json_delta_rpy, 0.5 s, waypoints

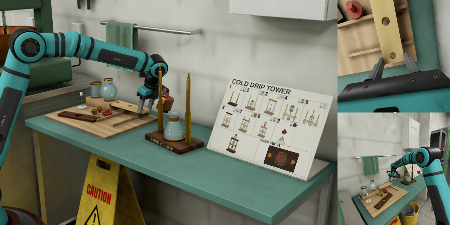R 800 -40 845, -8 33 -94, 98 22 -1, 54. Camera -262 -1679 1466, 56 77 -31, 81 -59 0

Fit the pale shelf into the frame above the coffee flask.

{"arm": {"position": {"x": -0.2, "y": 0.2, "z": 28.2}, "rotation": {"roll": 0.2, "pitch": 0.1, "yaw": 0.0}, "grip": 0.40}}
